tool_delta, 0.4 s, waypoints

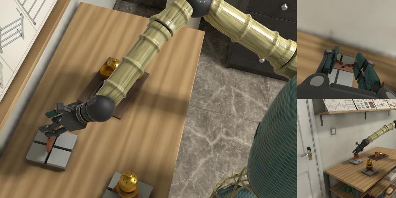R -182 1326 951, -71 68 17, 23 0 97, 51. Base. Camera 1473, 9 77 63, 99 -11 0

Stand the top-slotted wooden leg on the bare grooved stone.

R499491505501500500487 B500500500
